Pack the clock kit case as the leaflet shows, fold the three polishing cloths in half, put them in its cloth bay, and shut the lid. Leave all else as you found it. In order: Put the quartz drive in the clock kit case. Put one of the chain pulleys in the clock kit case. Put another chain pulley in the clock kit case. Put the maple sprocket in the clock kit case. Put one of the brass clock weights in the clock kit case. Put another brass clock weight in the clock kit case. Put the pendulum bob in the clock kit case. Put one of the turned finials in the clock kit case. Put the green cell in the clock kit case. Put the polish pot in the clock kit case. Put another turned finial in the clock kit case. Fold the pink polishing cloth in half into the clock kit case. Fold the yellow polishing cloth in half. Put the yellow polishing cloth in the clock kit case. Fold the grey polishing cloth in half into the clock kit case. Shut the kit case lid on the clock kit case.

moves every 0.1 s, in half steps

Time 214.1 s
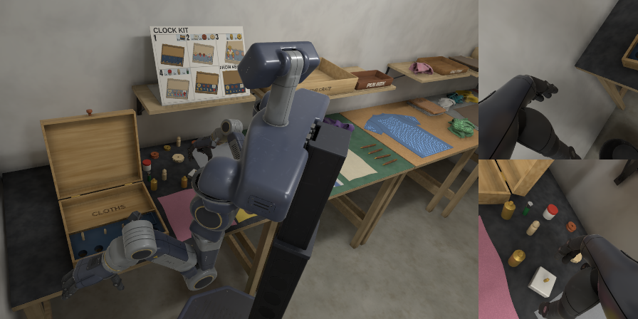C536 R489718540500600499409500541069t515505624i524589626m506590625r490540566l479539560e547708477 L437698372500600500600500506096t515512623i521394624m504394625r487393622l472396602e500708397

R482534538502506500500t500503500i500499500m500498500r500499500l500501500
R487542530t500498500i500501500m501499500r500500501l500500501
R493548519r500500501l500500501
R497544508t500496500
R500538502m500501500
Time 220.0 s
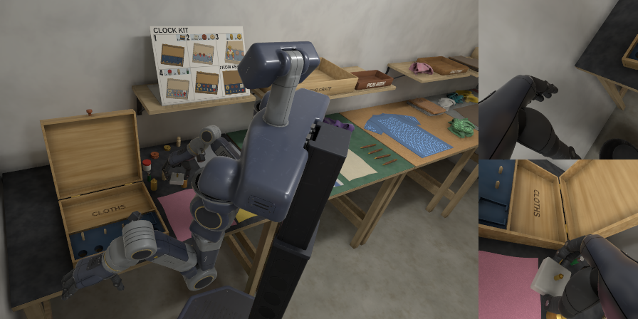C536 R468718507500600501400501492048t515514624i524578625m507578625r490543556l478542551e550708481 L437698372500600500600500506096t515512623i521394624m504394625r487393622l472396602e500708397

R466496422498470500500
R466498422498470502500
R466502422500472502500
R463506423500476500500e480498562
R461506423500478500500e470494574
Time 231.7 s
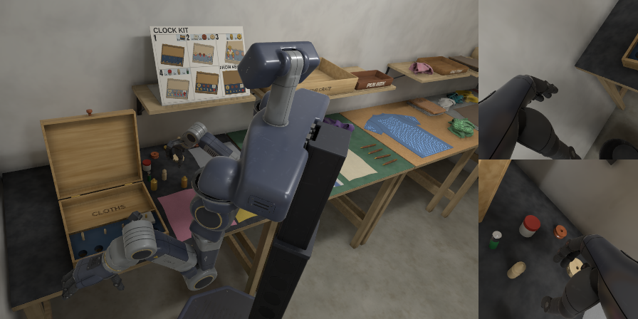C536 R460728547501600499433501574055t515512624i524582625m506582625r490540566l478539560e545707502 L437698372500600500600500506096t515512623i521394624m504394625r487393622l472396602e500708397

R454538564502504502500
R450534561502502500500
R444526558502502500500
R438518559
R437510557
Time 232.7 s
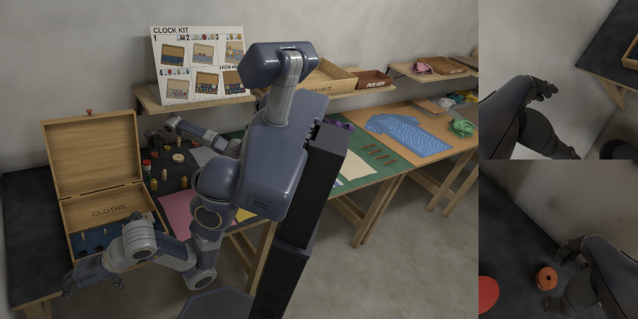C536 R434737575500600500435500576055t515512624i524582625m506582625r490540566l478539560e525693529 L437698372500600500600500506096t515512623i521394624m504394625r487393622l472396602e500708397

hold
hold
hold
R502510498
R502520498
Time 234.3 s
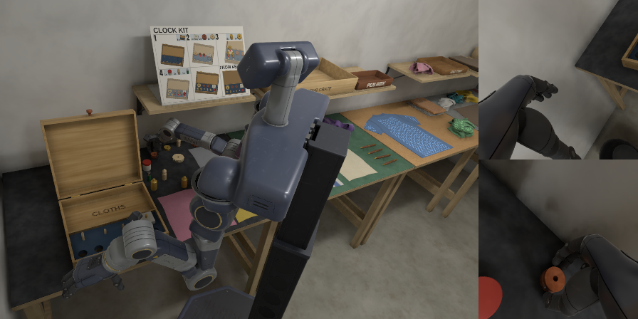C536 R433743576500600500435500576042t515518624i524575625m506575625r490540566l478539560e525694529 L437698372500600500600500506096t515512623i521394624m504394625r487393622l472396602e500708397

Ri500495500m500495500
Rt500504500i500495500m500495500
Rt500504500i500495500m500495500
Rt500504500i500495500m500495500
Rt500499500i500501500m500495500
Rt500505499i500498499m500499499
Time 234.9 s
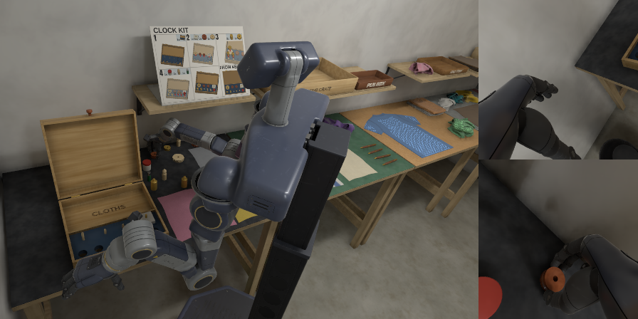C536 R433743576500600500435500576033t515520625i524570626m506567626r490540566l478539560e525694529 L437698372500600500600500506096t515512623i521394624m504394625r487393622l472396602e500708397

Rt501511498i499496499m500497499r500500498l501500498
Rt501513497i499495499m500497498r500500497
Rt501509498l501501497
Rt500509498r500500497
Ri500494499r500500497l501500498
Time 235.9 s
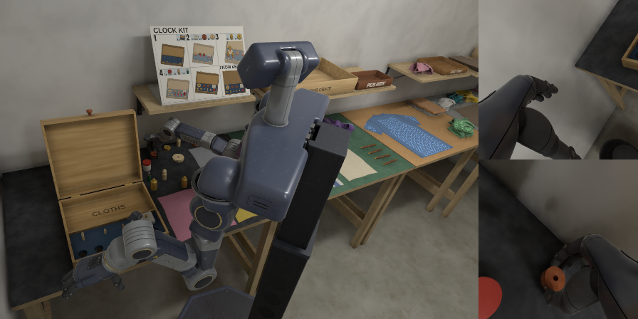C536 R433741576500600500435500576031t515523624i524570625m506568625r490541559l479540554e525694529 L437698372500600500600500506096t515512623i521394624m504394625r487393622l472396602e500708397

R516464488m500495499r500501497l500501498
R535464473t501511498l500501498
R553474460t501512498i499494499r499501498
R565486449t502513498i499493499m500494498
R568492442t502514497i499492498r499502499e552534449
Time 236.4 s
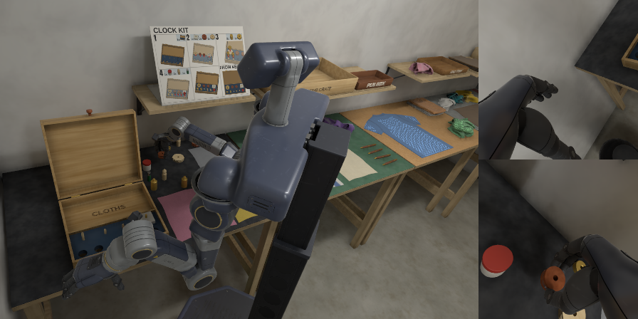C536 R445735566500600500435499576031t515523624i524570626m506568625r490542556l478542551e534700522 L437698372500600500600500506096t515512623i521394624m504394625r487393622l472396602e500708397

R564488439
R560478438498496500500
R554470436498494500500
R547464432500492498500
R541460431500492498500
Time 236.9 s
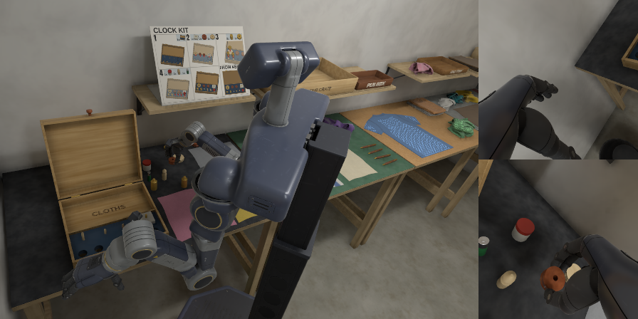C536 R460727549499600500432499573030t515523624i524569625m507568625r489543556l478542551e544707504 L437698372500600500600500506096t515512623i521394624m504394625r487393622l472396602e500708397

R532464426500488498500
R521472418498482498500
R511478415498480498500
R503482413500478500500
R499486413500478500500
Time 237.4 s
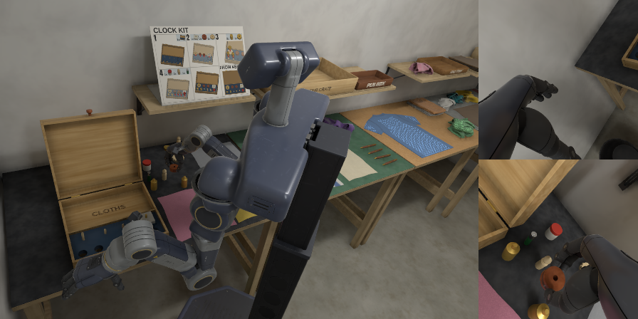C536 R463721526500600500420499560030t515523624i524569625m507568625r489543556l478542551e548709491 L437698372500600500600500506096t515512623i521394624m504394625r487393622l472396602e500708397

R497486413498478500500
R498486411498478500500
R497486413500478500500
R495488412500478500500
R487492413500478500500
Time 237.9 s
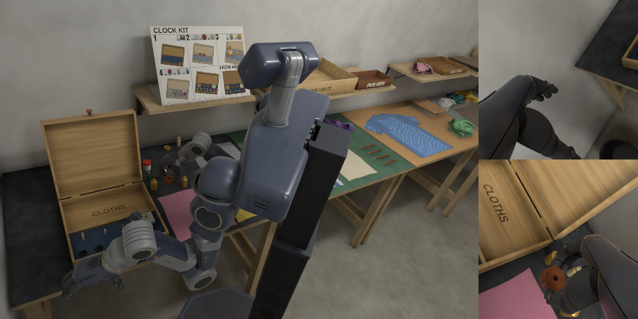C536 R461717502500600500410500543030t515523624i524569625m507568625r489543556l478542551e550708485 L437699372500600500600500506096t515512623i521394624m504394625r487393622l472396602e500708397

R476496417500480500500
R465500424498484500500e459496583
R454504428498486500500e436490597
R450508432500488500500e422482585
R448506429498488500500
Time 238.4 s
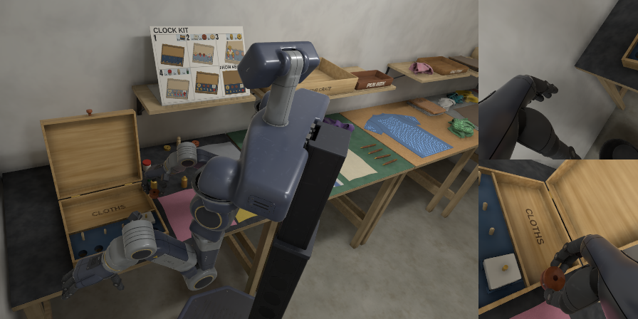C536 R450718482500600501404500529030t515523624i524569625m507568625r489543556l478542551e537706505 L437699372500600500600500506096t515512623i521394624m504394625r487393622l472396602e500708397

R448506431498488500500
R448506431500488502500
R448506431500486502500
R448506431498486502500
R446508431498488502500
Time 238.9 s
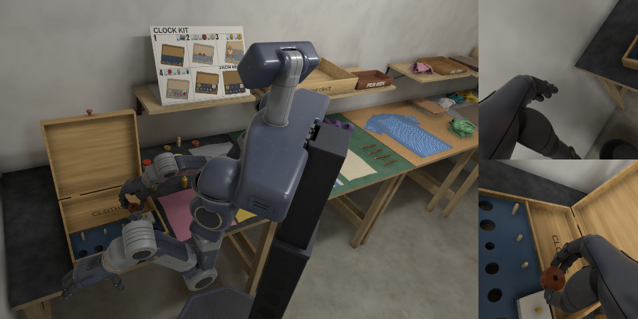C536 R435720463500600500402500517030t515523624i524569625m507568625r489543556l478542551e515699510 L437699372500600500600500506096t515512623i521394624m504394625r487393622l472396602e500708397

R456518443500490502500e445476489
R473534465500494500500
R488542484498496500500
R499536496498498502500
R502522500
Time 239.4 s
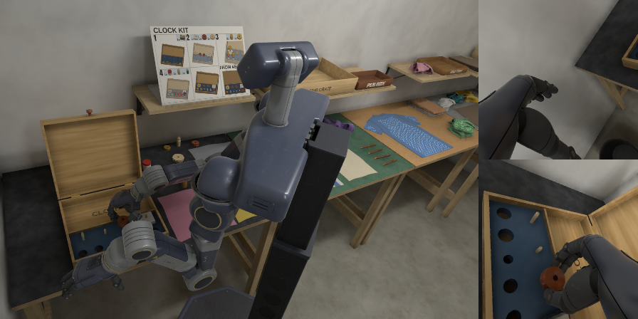C536 R429729455500600500401500513030t515523624i524569625m507568625r489543556l478542551e509697507 L437699372500600500600500506096t515512623i521394624m504394625r487393622l472396602e500708397

R502510502
hold
hold
hold
R502500500
R502504502
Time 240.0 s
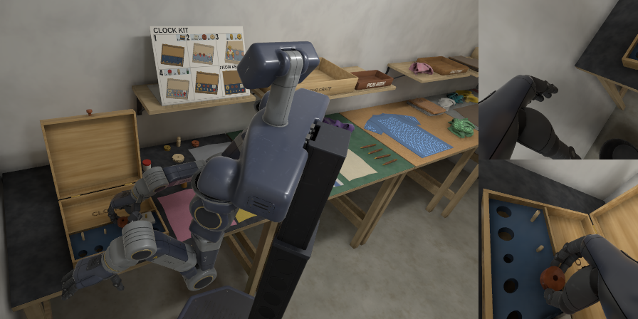C536 R429730456500600500401500513030t515523624i524569625m507568625r489543556l478542551e510697507 L437699372500600501600500506096t515512623i521394624m504394625r487393622l472396602e500708397

R502508502
R502510500
R502510500
R502512500
R502512500
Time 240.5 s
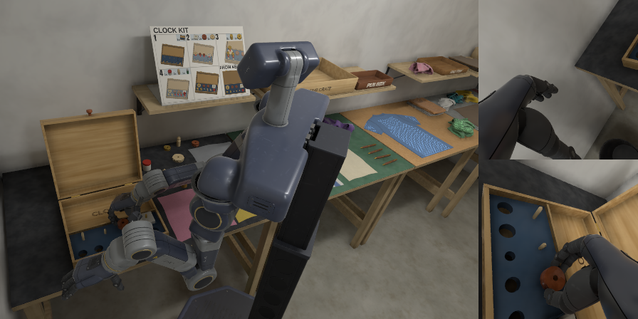C536 R429733456500600500401500513030t515523624i524569625m507568625r489543556l478542551e511698507 L437699372500600501600500506096t515512623i521394624m504394625r487393622l472396602e500708397

R502512500
R502510500
R502508500
R502506500
R502504500
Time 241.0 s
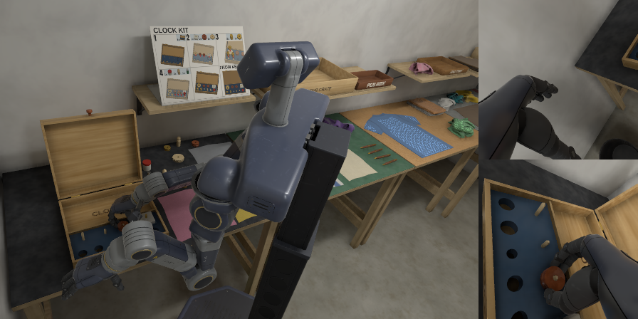C536 R429736456500600500401500513030t515523624i524569625m507568625r489543556l478542551e512699507 L437699372500600501600500506096t515512623i521394624m504394625r487393622l472396602e500708397

hold
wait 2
Rt501507499i499496499m500497499
Rt501500500i500499500m500499500
Rt500498500i500501500m500502500
Rt500498500i500503500m500503500
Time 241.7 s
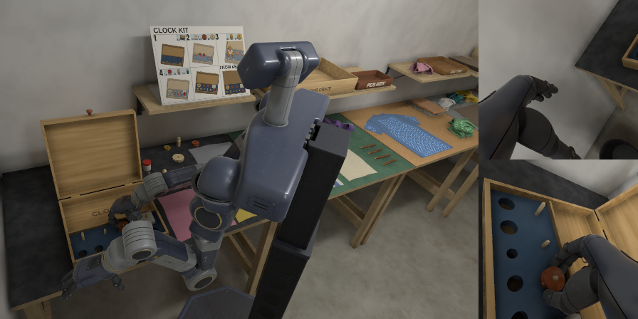C536 R429736456500600500401500513033t516521625i524570625m507569626r489543556l478542551e512699506 L437699372500600501600500506096t515512623i521394624m504394625r487393622l472396602e500708397

Rt500497500i500504500m500504500
Rt500496500i500505500m500506500r500499502l500499501
Rt500497500r501497503l500500503
Rr500499505l500499504
Rr500499503
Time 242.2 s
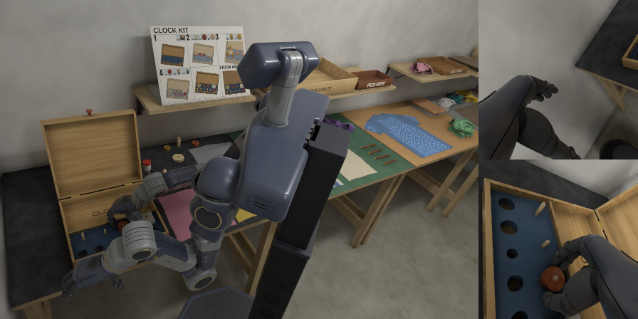C536 R429736456500600500401500513043t515518624i524576625m507576625r490541559l478541554e512699506 L437699372500600501600500506096t515512623i521394624m504394625r487393622l472396602e500708397

Ri499500500r500501505l501498505
Rr500499505l501498503
Rr500499505l501499503
hold
Rl500500501
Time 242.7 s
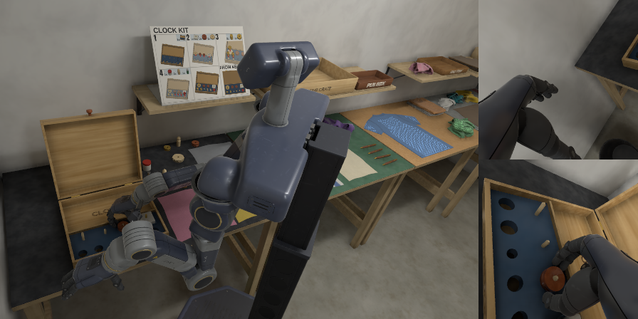C536 R429736456500600500401500513043t516517624i523576625m507576625r490540566l478539559e512699506 L437699372500600501600500506096t515512623i521394624m504394625r487393622l472396602e500708397

Rl500500501
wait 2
R502482500
R504462503
R506440503
R511430510500502500500e480486511
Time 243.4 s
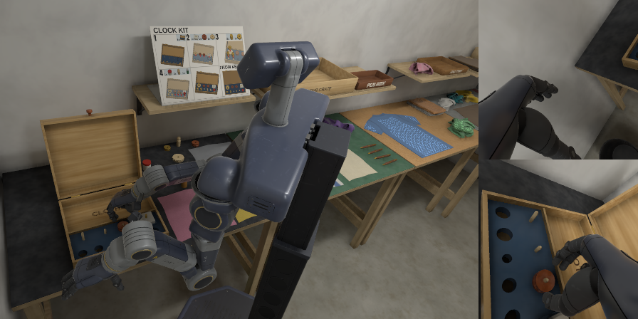C536 R430727456500600500401500513043t516517624i523576625m507576625r490540566l478539559e510698507 L437699372500600501600500506096t515512623i521394624m504394625r487393622l472396602e500708397

R528440529500510500500e500496514
R547462550500518500500e532512513
R559480562500522500500
R563492566500524500500
R565498567500524498500
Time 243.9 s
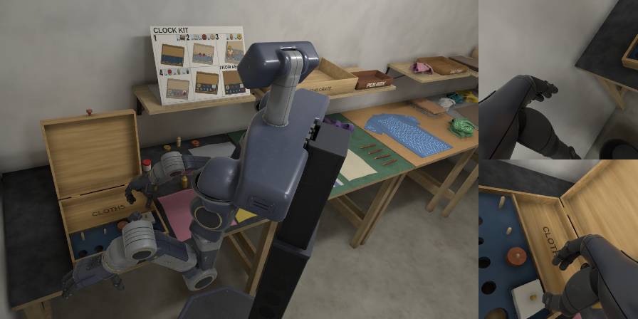C536 R443719471499600499405500531043t516517624i523576625m507576625r490540566l478539559e520701509 L437698372500600501600500506096t515512623i521394624m504394625r487393622l472396602e500708397

R565498567502524498500
R563498564502524498500
R563498564500524498500
R565498567500524500500
R565496567502524500500
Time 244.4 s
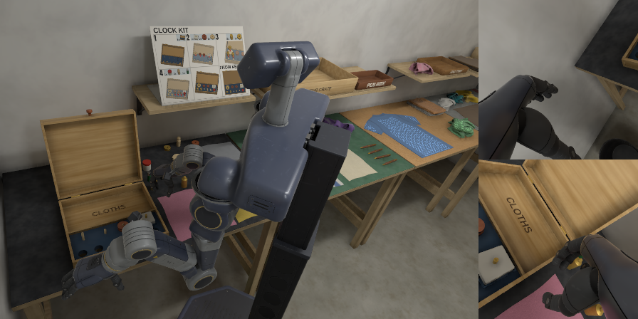C536 R460718489499600499414500551043t516517624i523576625m507576625r490540566l478539559e545708496 L437699372500600500600500506096t515512623i521394624m504394625r487393622l472396602e500708397

R563496566502524500500
R560500568502524498500
R556504571502526498500e538480409
R551508575502526500500
R545510576500528500500
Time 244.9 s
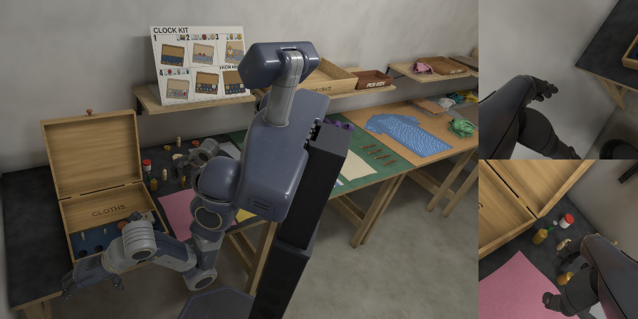C536 R474719508500600500429500570043t516517624i523576625m507576625r490540566l478539559e559705469 L437699372500600501600500506096t515512623i521394624m504394625r487393622l472396602e500708397

R539512577500530500500
R532516580502532500500
R528520579502532498500
R526518581500532500500
R526518581500532500500
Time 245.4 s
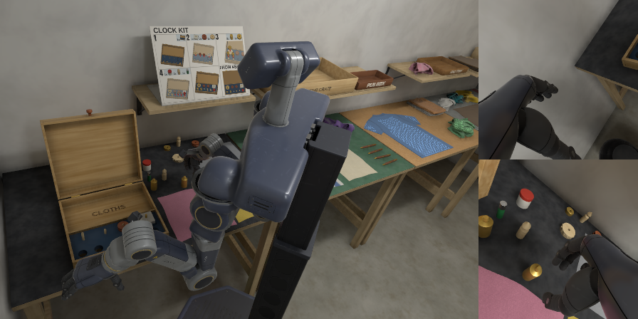C536 R482724530500600500453500588043t516517624i523576625m507576625r490540566l478539559e555705468 L437699372500600501600500506096t515512623i521394624m504394625r487393622l472396602e500708397

R526520581502532500500
R526520581502532500500
R528518579500532500500
R526518579500532500500
R522518580500532500500
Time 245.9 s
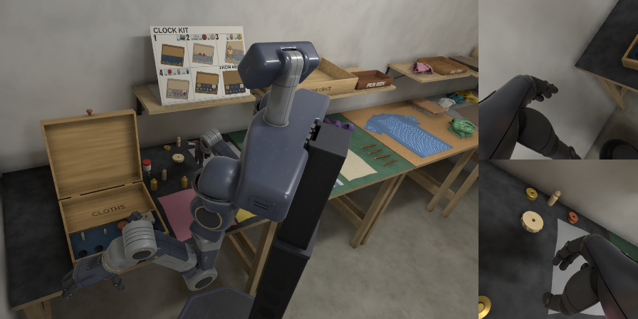C536 R489729552500600500481500598043t516517624i523576625m507576625r490540566l478539559e550708477 L437698372500600501600500506096t515512623i521394624m504394625r487393622l472396602e500708397

R518518582500532500500
R511516583502530500500
R503514583502526500500
R493512584500522500500
R485510585500518500500e486488593
